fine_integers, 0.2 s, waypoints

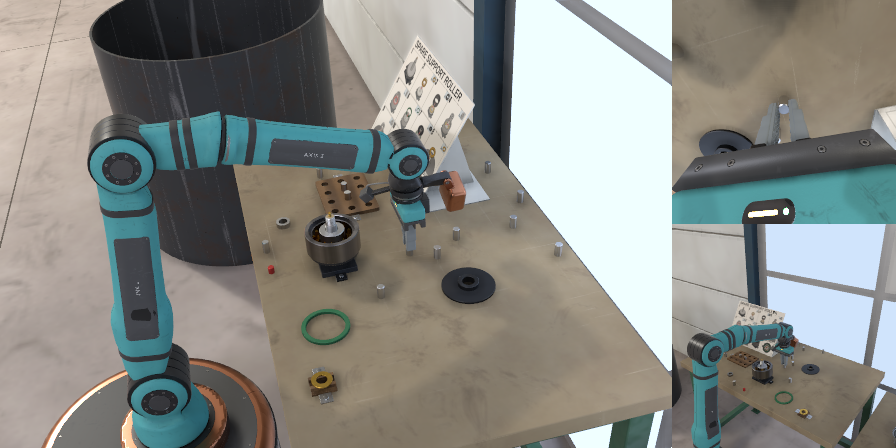R 669 1 38, 0 0 -100, 0 100 0, 14. Base. Camera 344 -1288 1063, 11 80 -59, 98 -20 -10
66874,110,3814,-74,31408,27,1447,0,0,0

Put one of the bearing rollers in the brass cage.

61775,128,11814,-136,31425,-37,0,-34,-69,-2
